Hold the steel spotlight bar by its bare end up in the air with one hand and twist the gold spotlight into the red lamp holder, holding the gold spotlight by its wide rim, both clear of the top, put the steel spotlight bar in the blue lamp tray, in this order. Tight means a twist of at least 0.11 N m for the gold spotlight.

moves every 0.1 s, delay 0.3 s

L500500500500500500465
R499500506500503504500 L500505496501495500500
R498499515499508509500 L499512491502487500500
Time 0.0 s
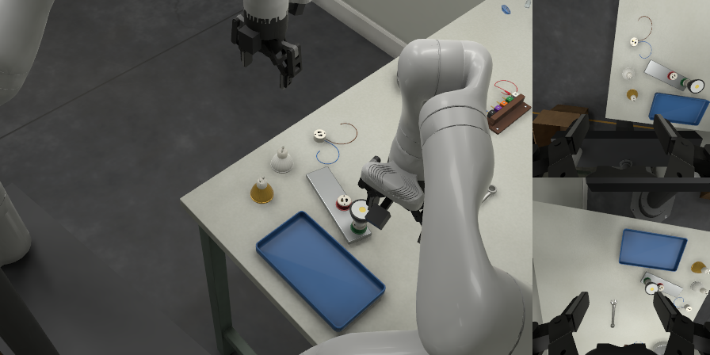C552 R557705387500600500424500565085e552624308 L506703468500600500576500434085e429629454

R498499521499511512500 L500516486502483500500
R498499522499512514500 L499516486503481500500
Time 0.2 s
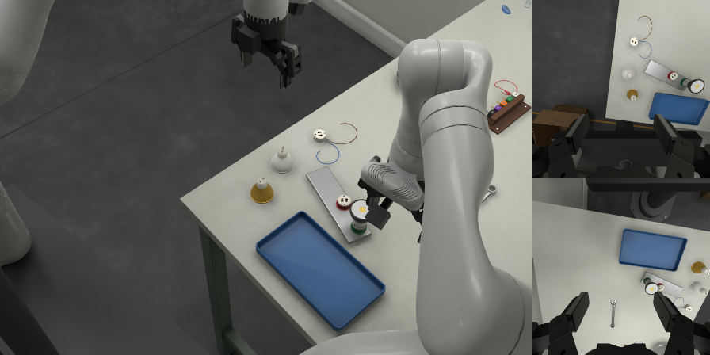C552 R557705387499600500425500566085e552624308 L506703468500600500576500435085e429629454

R498499521499513514500 L499517486503481500500
R498499522500512513500 L499518486503482499500
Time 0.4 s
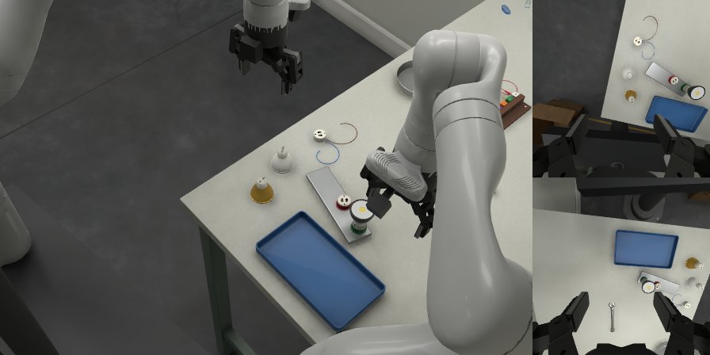C552 R556704391491600500430494571085e555625312 L506706465500600502583501445084e429628453

R497499523500512513500 L499517487503482499500
R498499522500512514500 L499516487503481500500
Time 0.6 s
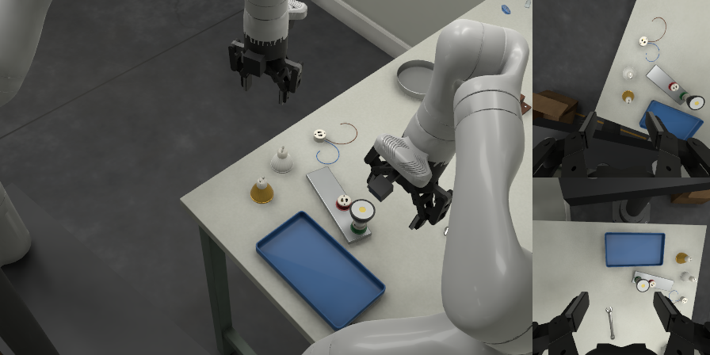C552 R556704396481598500438487578085e560629317 L506710462499600504591502458060e428627450

R498499522500512514500 L499518487502481500500
R498499522500512514500 L499519487503482500500
